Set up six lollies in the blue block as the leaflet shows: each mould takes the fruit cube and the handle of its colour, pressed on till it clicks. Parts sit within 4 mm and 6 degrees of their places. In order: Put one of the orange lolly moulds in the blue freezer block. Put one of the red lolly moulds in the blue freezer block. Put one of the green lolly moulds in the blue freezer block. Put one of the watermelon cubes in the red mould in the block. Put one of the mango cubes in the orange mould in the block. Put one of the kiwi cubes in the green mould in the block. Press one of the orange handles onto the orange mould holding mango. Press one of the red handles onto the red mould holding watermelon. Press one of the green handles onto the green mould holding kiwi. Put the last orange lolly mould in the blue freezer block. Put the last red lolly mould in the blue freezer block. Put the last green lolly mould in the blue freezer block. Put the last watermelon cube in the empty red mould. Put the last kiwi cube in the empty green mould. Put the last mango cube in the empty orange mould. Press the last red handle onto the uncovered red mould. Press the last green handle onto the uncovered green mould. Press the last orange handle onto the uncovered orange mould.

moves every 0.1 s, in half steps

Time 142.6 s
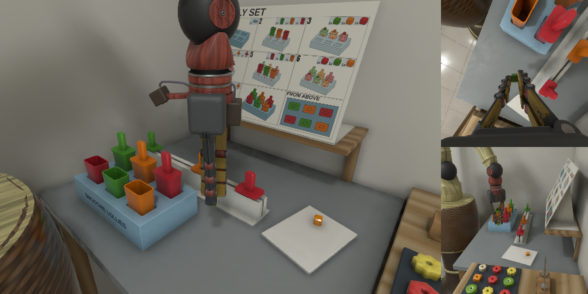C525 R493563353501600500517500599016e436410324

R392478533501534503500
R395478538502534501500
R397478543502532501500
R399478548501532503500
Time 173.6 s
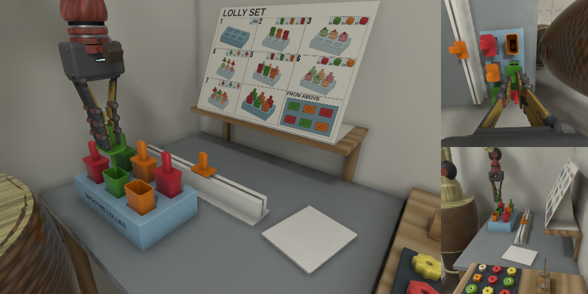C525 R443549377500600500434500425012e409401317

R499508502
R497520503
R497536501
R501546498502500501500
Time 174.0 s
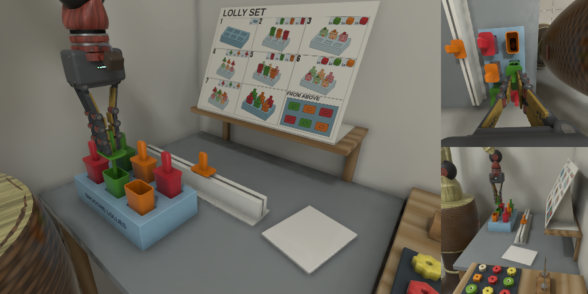C525 R443553378500600500434500425012e411402321

R501548496
R501540498
R499528497
R499518497
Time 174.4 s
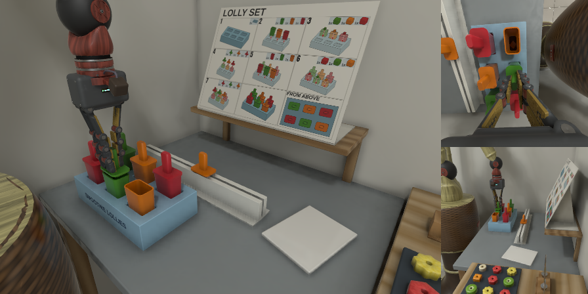C525 R443563378500600500434500425012e415405328

R499512496
R501508498
R501508498
R501512498
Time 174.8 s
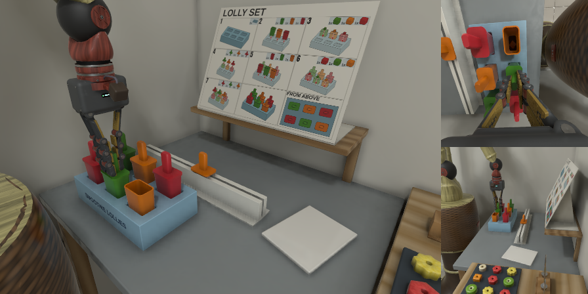C525 R443564378500600500434500425012e416406330

hold
hold
R501506498500500500512
R501498498
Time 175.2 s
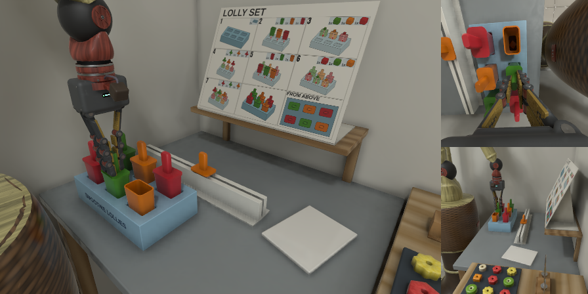C525 R443564378500600500434500425012e416406330

hold
R499494496
R499480496
R499462496
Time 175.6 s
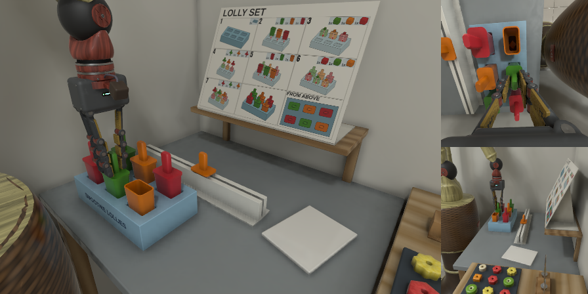C525 R443563378500600500434500425024e415406328

R503436497
R511424500
R539436516
R567460533
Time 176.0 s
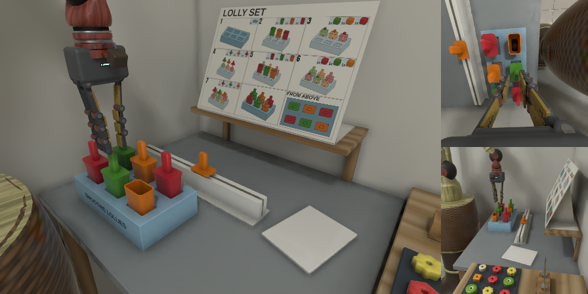C525 R446550379500600501434501425024e411401320

R587486542
R590502544
R589508541
R588510539501498498500
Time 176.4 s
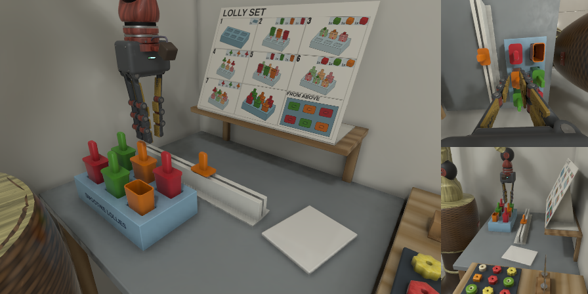C525 R465549389499600500434499425024e421404331

R588516539
R587522540
R580532538
R569538534
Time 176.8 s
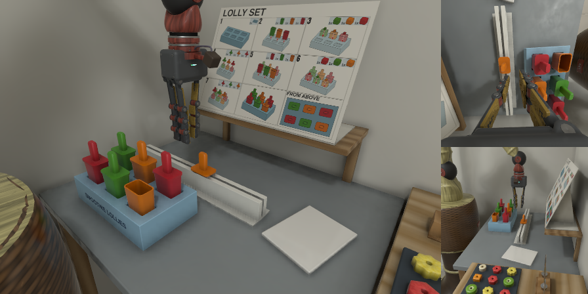C525 R483555398499600500434499425024e434410342

R546538521
R523528508
R504514499
hold
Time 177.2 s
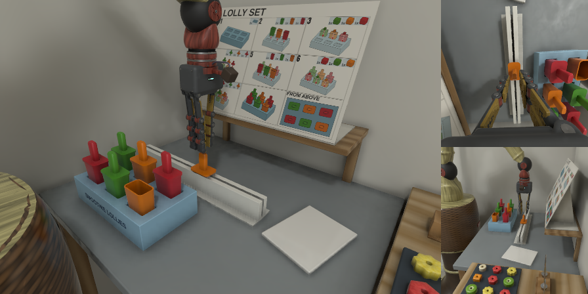C525 R489561401499600500434499425024e440415347

hold
hold
hold
hold
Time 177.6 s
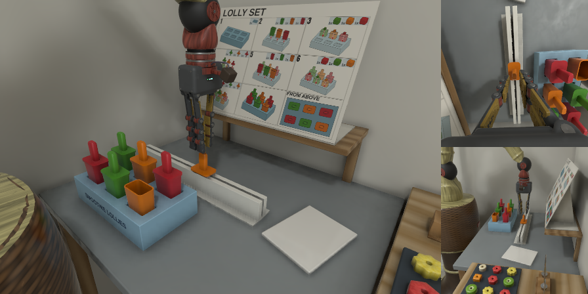C525 R489561401500600500434500425024e440415348

R500498500
hold
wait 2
R498510499
R496524499
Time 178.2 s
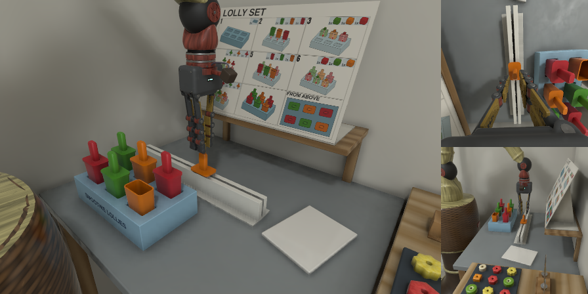C525 R489562401500600500434500425024e440416348

R496540499
R498548499
R499548497
R499536497
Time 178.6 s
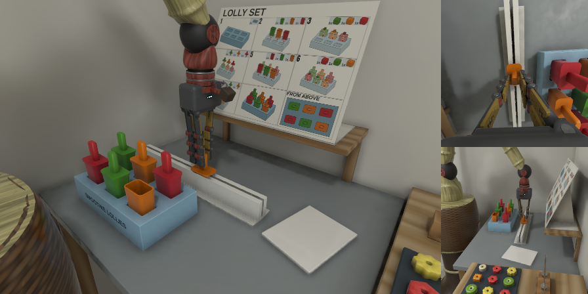C525 R489572401500600500434500425024e444421353

R499520497
R499510497
hold
hold
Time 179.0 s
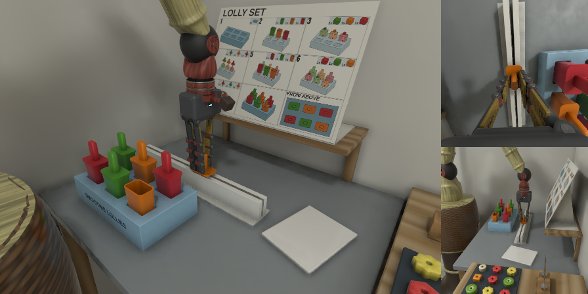C525 R489576401500600500434500425024e445422354

R501498498500500500483
hold
hold
hold
hold
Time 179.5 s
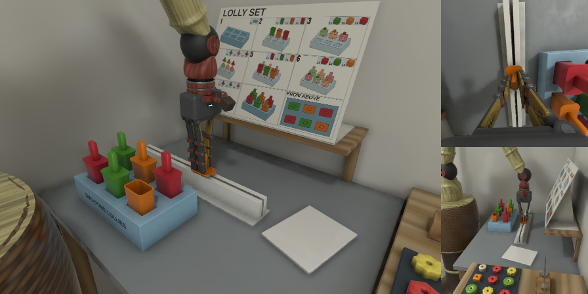C525 R489576401500600500434500425015e446423354

hold
hold
hold
hold
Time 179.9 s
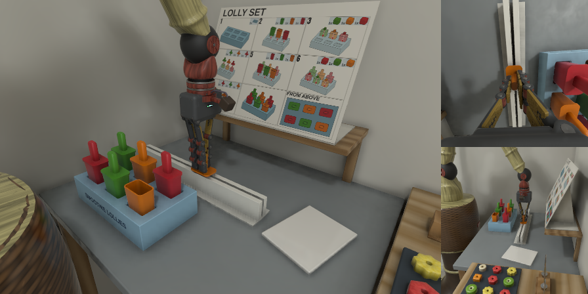C525 R489576401500600500434500425012e446423354

hold
hold
hold
R499476497
R499454497
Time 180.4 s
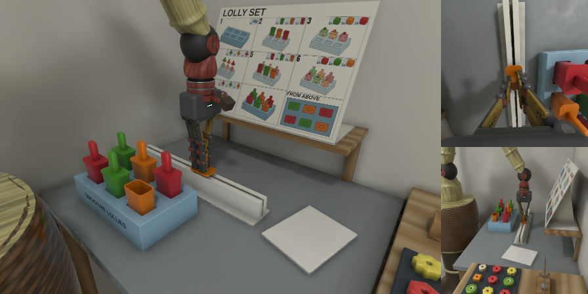C525 R489575401500600500434500425012e445422353

R499426497
R498408495
R495392492
R489390483
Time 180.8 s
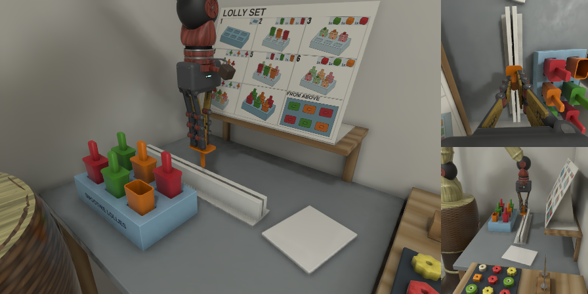C525 R488557401500600500434501425012e438413345

R477394468
R465404455
R451426437
R441448423
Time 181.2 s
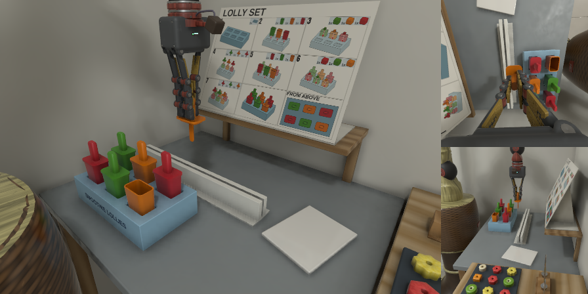C525 R481537392500600501434501425012e425403330

R434474414
R432492411
R430506411
R435518417
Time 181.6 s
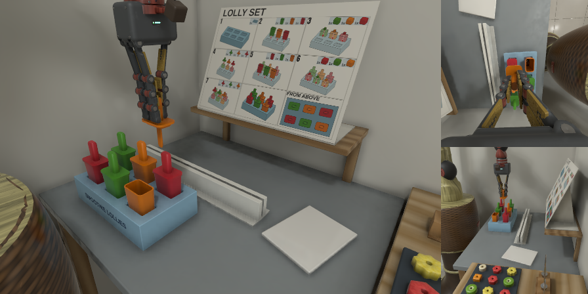C525 R467535374500600501434501425012e411399315

R447544434
R467564456
R484562479
R496542492
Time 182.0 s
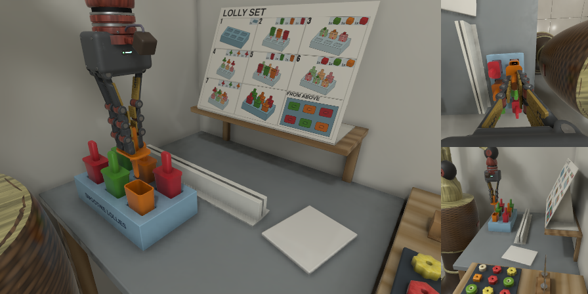C525 R459546365500600500434500425012e409400313

R499518496
hold
hold
R499498497
